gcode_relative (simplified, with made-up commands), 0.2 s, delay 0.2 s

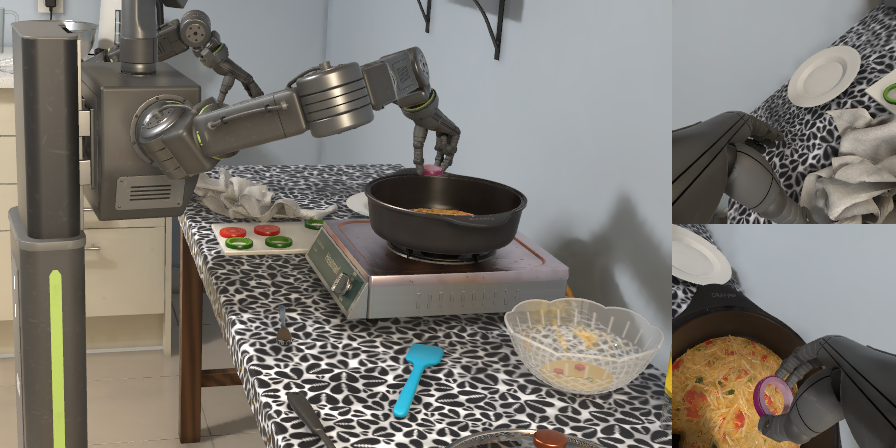R 529 -192 243, 0 0 -100, 94 34 0, 37, tips 13 15 104, 20 64 105, 5 64 105, -8 35 48, -18 35 44. L 364 436 225, 0 0 -100, -100 0 0, 81, tips 13 10 103, 18 -89 104, 3 -90 105, -11 -90 102, -24 -88 86. Base. Camera -325 -1831 682, 37 88 -29, 93 -37 5

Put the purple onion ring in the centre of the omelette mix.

T1 G91 G1 X6.9 Y2.2 Z-32.8 A0.0 B0.0 C0.0 S22.2
T2 G91 G1 X0.3 Y0.4 Z-0.3
